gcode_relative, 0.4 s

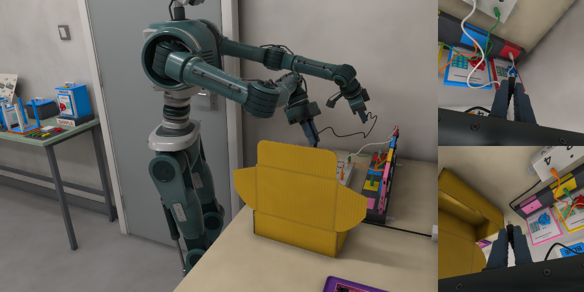R 484 -128 223, 37 -38 -85, 71 70 0, 10. L 679 83 233, 44 35 -83, -7 93 36, 10. Base. Camera 379 -1279 676, -17 91 -38, 99 16 -6

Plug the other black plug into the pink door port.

T1 G91 G1 X83.9 Y-13.7 Z-57.6 A-5.1 B-3.4 C5.2 S0.0
T2 G91 G1 X10.7 Y-16.8 Z-5.6 A-5.7 B-3.7 C-1.4 S0.3
